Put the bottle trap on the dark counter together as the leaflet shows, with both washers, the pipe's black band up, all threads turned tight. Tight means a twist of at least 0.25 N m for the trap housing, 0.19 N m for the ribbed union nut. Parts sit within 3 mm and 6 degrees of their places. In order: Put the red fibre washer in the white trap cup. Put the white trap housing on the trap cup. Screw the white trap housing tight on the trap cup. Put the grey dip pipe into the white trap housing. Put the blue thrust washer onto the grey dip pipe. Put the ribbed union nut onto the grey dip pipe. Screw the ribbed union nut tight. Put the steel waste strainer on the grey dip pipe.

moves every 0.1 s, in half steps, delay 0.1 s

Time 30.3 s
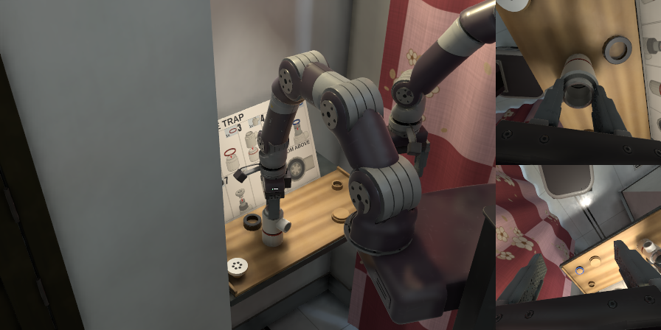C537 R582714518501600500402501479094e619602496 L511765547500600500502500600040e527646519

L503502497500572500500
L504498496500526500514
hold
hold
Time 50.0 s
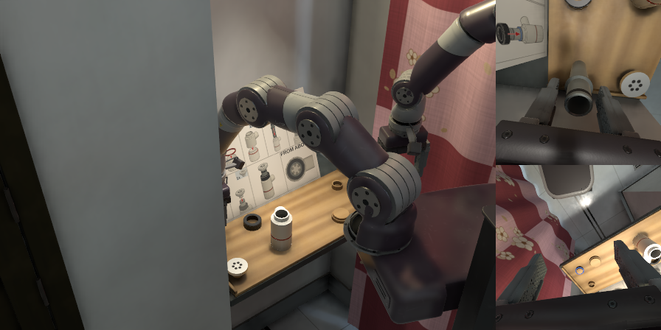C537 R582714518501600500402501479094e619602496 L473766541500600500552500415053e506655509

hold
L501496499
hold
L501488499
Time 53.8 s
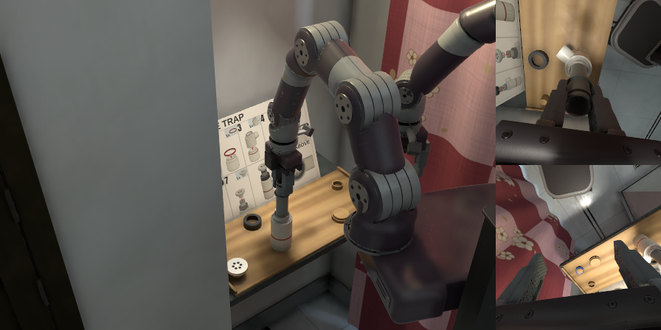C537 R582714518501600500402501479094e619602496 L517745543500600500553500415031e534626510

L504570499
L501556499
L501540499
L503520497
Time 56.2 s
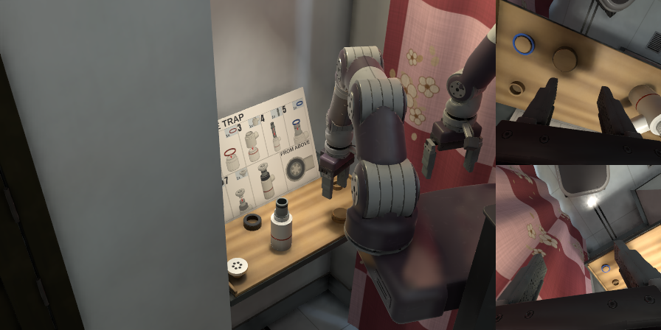C537 R612714522501600499402501479094e636597494 L556765567499600499427499432056e556648528

L577550545503564500500
L575548544501564499500
L571548542501562499500
L554544531501552499500
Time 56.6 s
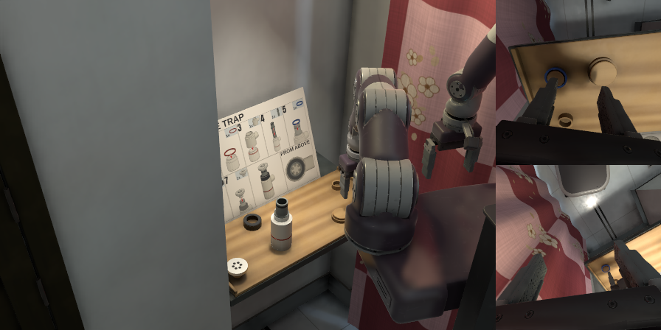C537 R612714522501600500402501479094e636597494 L572776577499600499404499474056e567663532

L534536520501538499500
L516520510504520499500
hold
hold
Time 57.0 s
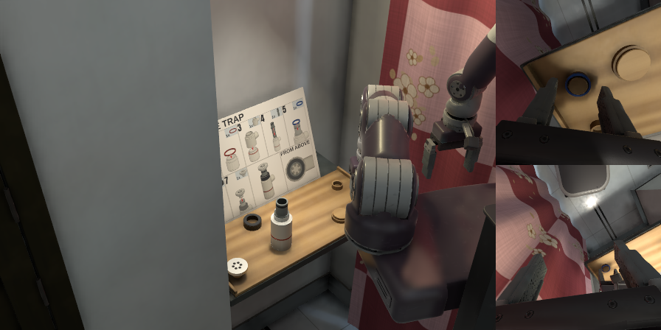C537 R612714522501600499402500479094e636597494 L578782581499600500400499497056e571674533

L500498497500500500500
hold
hold
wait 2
R500498494 L499498499
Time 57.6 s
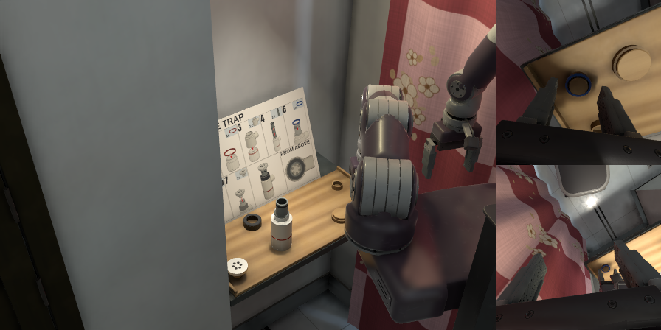C537 R612714522501600499402500479094e636597495 L578782580500600500400499497056e571674533

L496498499
hold
hold
hold
L501516501
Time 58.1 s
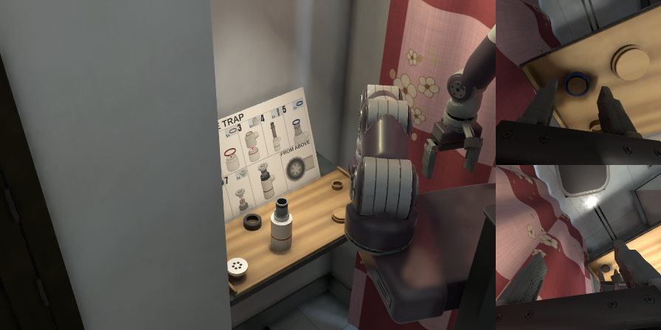C537 R612714522501600499402500479094e636597494 L578782580500600500400500497056e571674533

L503534506
L503534503
L501526499501500499500
R500498497 L500514497
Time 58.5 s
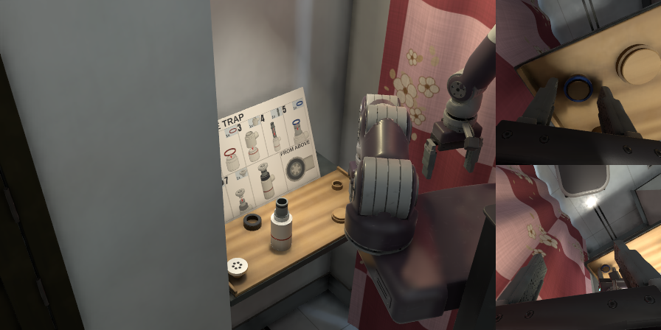C537 R612714522501600499402500479094e636597494 L578788581499600500400499497056e571681533

hold
hold
hold
L499498499500500500477
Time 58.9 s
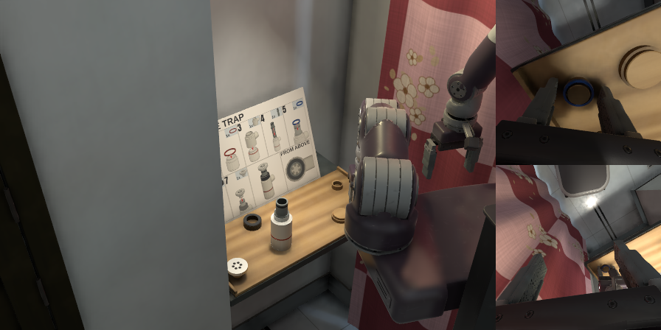C537 R612714522501600499402500479094e636597494 L578790581500600500400500497056e571683533

hold
hold
hold
L500494497500500500492
L493480493
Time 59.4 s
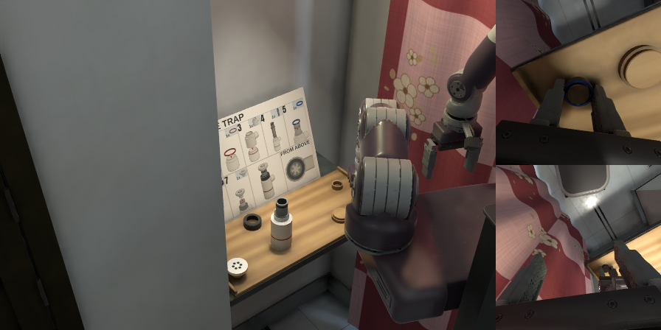C537 R612714522501600499402500479094e636597494 L578790581500600500400500497039e571683533

L483464486
L459450473
L436442459
L425438451
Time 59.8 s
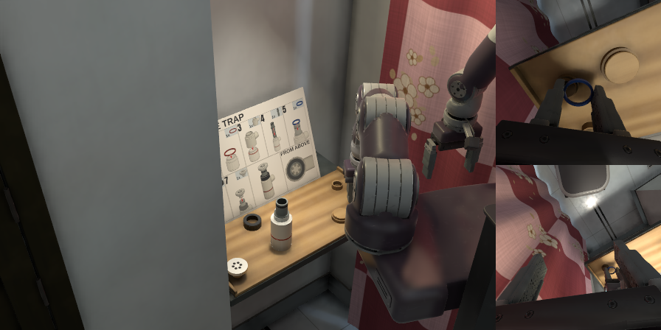C537 R612714522501600499402500479094e636597494 L572782578500600501400500497039e568673533

L422438451
L422438451
L423438449
L423438449
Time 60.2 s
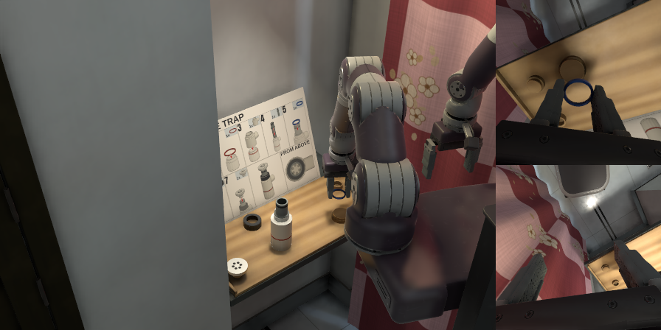C537 R612714522501600499402500479094e636597494 L556768567501600501400501497039e558654530

L421436449
L421436449
L423438449
L423438449
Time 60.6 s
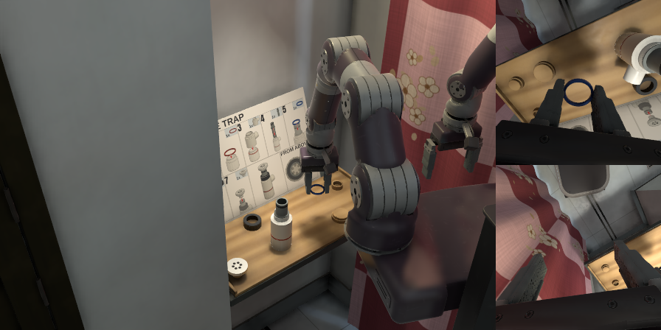C537 R612714522501600499402500479094e636597494 L539755557501600501400501497039e547639522

L421440449
L419454448
L423474449
L448506465
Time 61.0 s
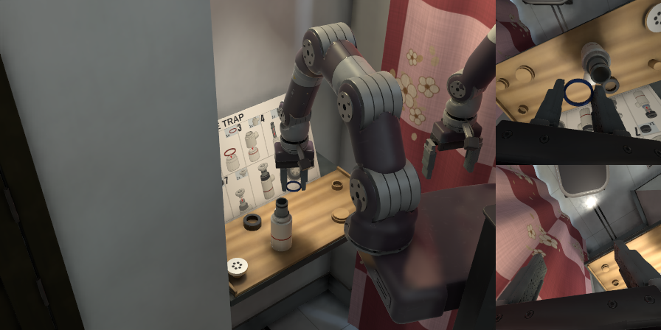C537 R612714522501600499402500479094e636597494 L523744546501600501400501497039e537628513

L474530483
L491526494500500503500
L499508499
hold
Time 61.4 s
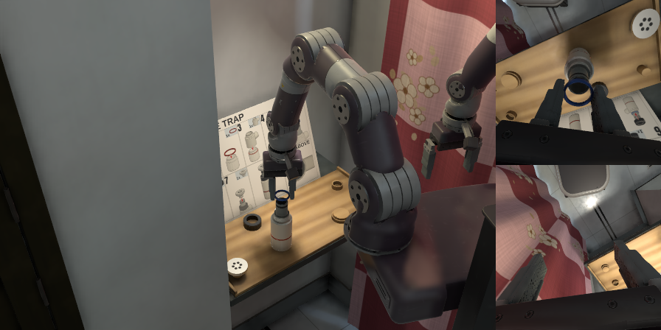C537 R612714522501600499402501479094e636597494 L517749543500600500400500497039e532631512

hold
hold
hold
hold
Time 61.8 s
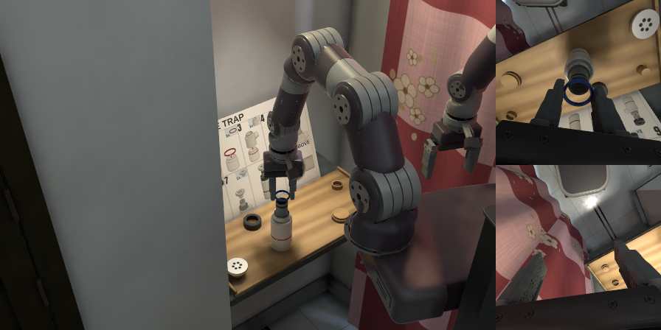C537 R612714522501600499402501479094e636597494 L517749543500600500400500497039e532631512

L503500500
hold
hold
hold
L500510497
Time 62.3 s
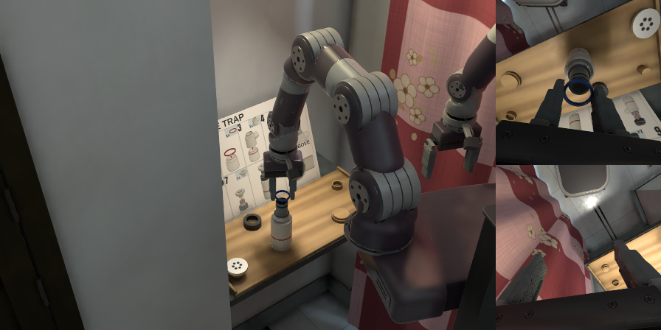C537 R612714522501600499402501479094e636597494 L517749543500600500400500497039e532631512

L500522497
L500524497
L500522497
L500530497
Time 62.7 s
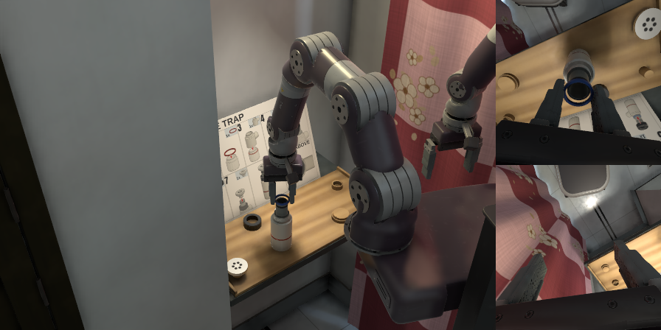C537 R612714522501600499402501479094e636597494 L517753543500600500400500497039e532634513

L501540499
L501538499
L501528499
L501514499
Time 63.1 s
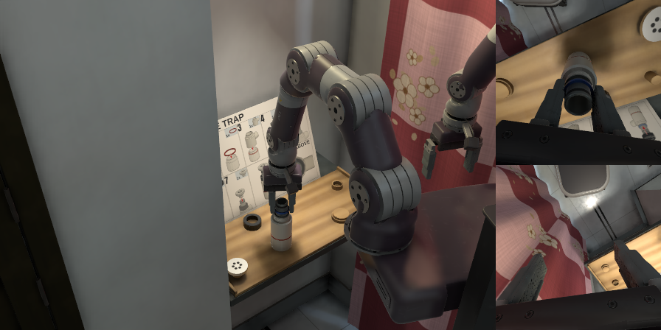C537 R612714522501600499402501479094e636597494 L517761543500600500400500497039e530640516

hold
hold
hold
L501498499
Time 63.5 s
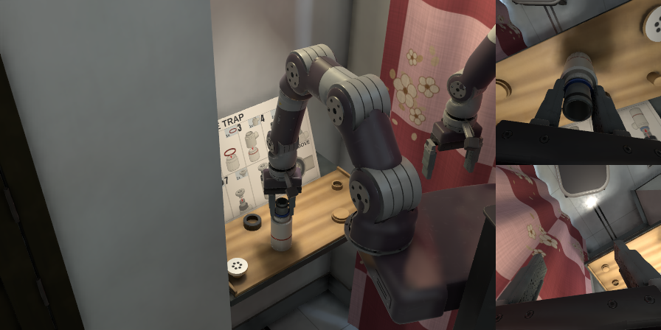C537 R612714522501600499402500479094e636597494 L517762543500600500400500496039e530642517

hold
hold
hold
L501498499500500500513
hold
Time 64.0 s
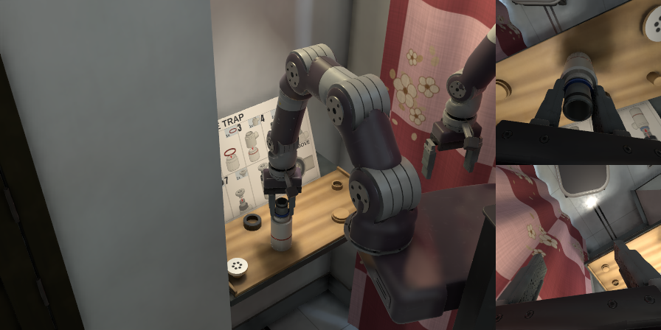C537 R612714522501600499402501479094e636597494 L517762543500600500400500497039e530642517

hold
hold
hold
L501478499
L503452497
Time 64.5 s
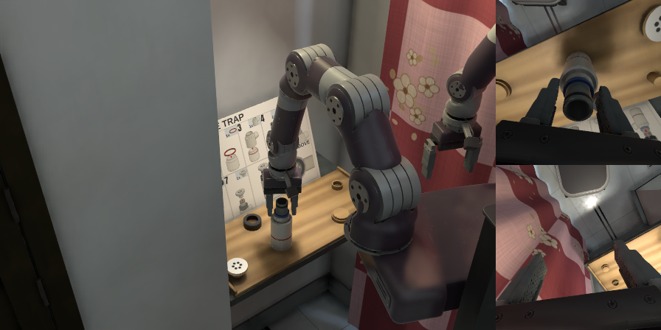C537 R612714522501600499402501479094e636597494 L517762543500600500400500497052e530642517

L500430500500490500500
L496420504500474500516
L480444520500448500500
L459484541499424499500
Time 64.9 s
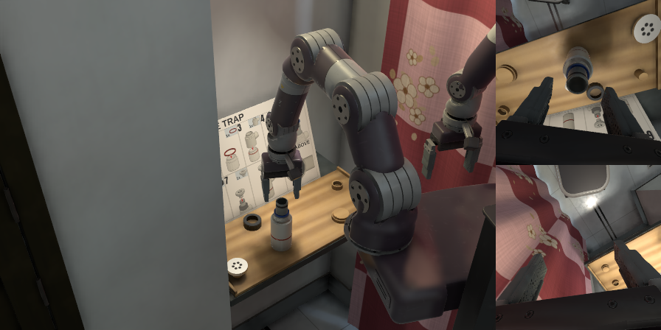C537 R612714522501600499402501479094e636597494 L516747544500600501401500483068e532631512

L445528553499420499500
L442554555500430500500
L446572551501434501500
L453580544501434501500
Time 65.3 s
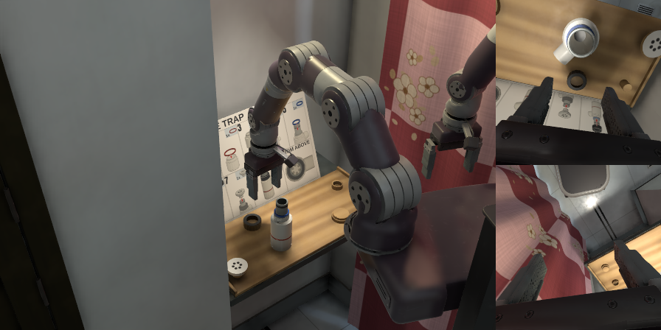C537 R612714522501600499402501479094e636597494 L504755555500600499425500434068e526640517

L465588533501434501500
L476594524503436500500
L486582514504448501500
L494562506503462503500
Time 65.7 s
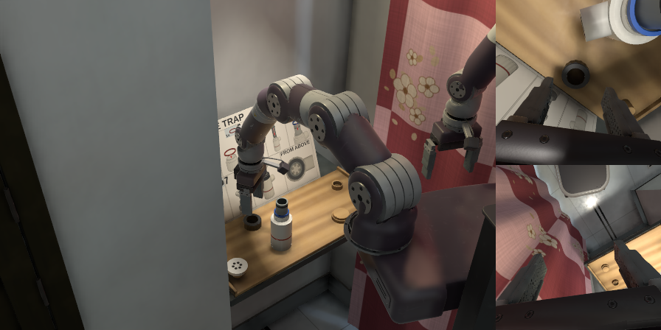C537 R612714522501600500402501479094e636597494 L497774562501600499464499407068e521662522

L500534500503478503500
L503510500
hold
hold
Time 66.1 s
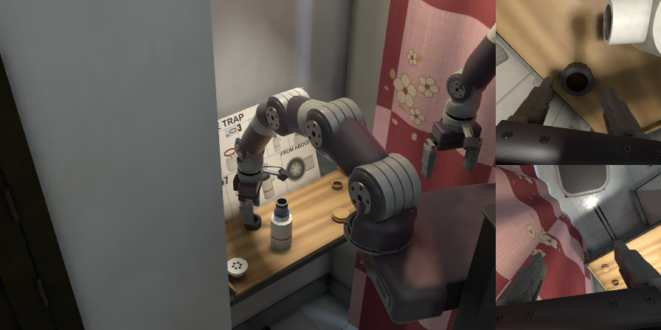C537 R612714522501600499402501479094e636597494 L497781563500600500478500403068e520671523

L504522501
L504546504
L504550501
L503538500500500500500
